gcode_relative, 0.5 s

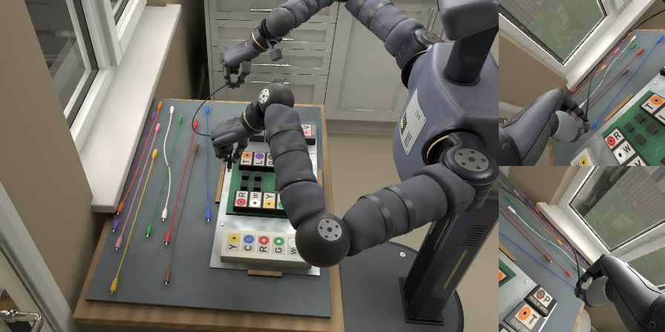R 567 -211 189, 10 -8 -99, 98 16 8, 0, tips 15 39 124, 15 60 127, 6 45 63, -10 43 56, -22 41 51. L 548 90 188, 1 5 -100, -98 17 -1, 0, tips 15 -37 124, 16 -58 127, 7 -45 63, -10 -43 56, -22 -42 51. Base. Camera 445 889 977, 5 -70 -71, -100 -8 1

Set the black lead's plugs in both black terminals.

T1 G91 G1 X-46.3 Y-1.7 Z2.3 A19.2 B4.4 C-3.7 S0.0
T2 G91 G1 X-71.7 Y-59.4 Z2.6 A-19.4 B3.6 C-0.4 S0.0
T2 M100 (thumb) 0.1 0.0 -0.1
T2 M100 (index) 0.6 0.1 0.0
